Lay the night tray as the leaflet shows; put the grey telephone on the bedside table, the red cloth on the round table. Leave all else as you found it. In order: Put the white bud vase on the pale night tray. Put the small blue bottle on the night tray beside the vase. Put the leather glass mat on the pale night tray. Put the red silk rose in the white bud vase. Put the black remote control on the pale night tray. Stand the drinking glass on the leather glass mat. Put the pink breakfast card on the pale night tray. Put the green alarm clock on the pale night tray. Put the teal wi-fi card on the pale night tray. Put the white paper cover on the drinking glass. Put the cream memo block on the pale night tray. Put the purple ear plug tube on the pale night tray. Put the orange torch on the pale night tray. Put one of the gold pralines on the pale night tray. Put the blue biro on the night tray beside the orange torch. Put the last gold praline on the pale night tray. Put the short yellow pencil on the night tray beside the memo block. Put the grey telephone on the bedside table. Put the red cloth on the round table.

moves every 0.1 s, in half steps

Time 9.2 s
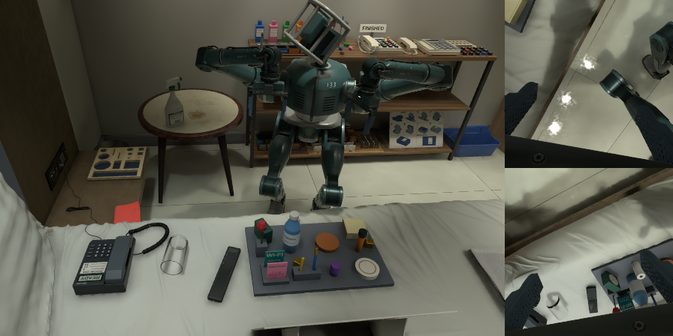C536 R518665560498597474599500489110e459629614 L601665551491599496460500592110e676624576

R500540500e500540500 L500540500e500540500
R500540500e500540500 L500540500e500540500
R500540500e500540500 L500540500e500540500
R500538500e500540500 L500538500e500540500
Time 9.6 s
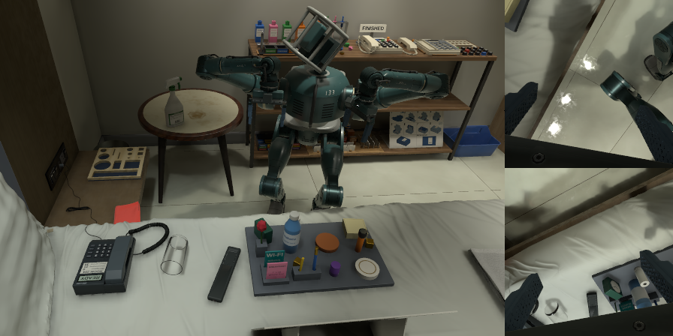C536 R518673560498597474599500489110e459638614 L600673551491599496460500592110e676633576

R500538500e500540500 L500540500e500540500
R500540500e500540500 L498540500e500540500
R500538500e502538500 L500538500e500538502
R500530500e504536501 L500530500e499538504
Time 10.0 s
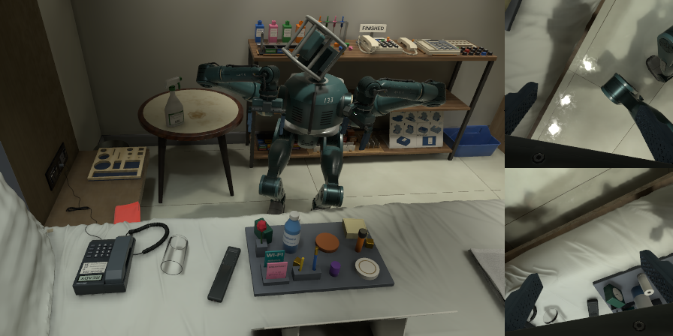C536 R518681560498597474599500489110e459646614 L600682551491599496460500592110e675641576

R500520500e504528499 L500520500e500528502
R500510500 L500510500
hold
hold
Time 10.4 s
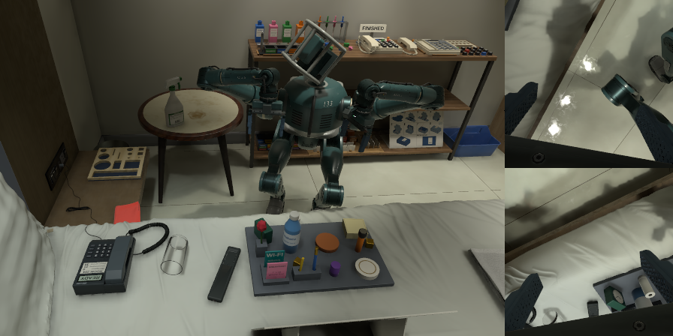C536 R518683560498597474599500489110e459650614 L600683551491599496460500592110e675645576

hold
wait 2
B504496501
B511490504
R498502500 B520483506
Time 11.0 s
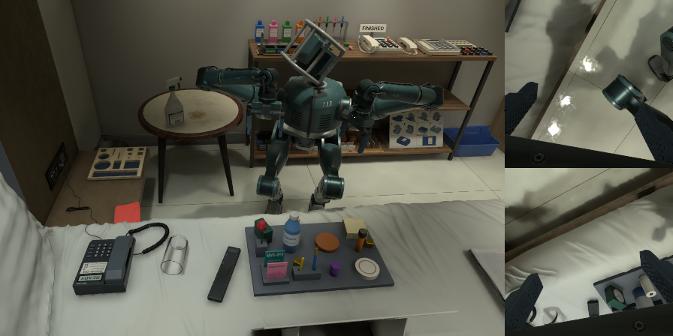C536 R516683558498597474599500489110e457650612 L599683549491599496460500591110e674645575

B526477508
B531472510
B536469512
B539467513
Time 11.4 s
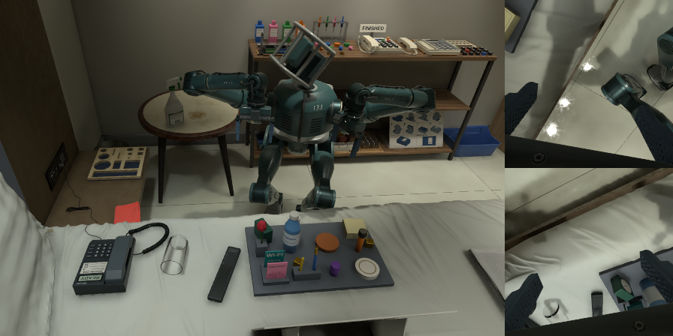C536 R506683546498597474600500492110e445650598 L588683539491599496457500590110e662645567

B540465513
B539466513
B537468512
B533471511
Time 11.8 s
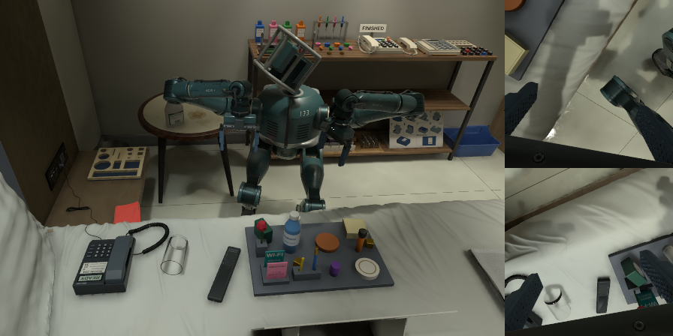C536 R492683529499597474600500496110e430650579 L575684526491599496454500589110e648645556

L500500500 B528475509
B522480507
B516486505
B508493503
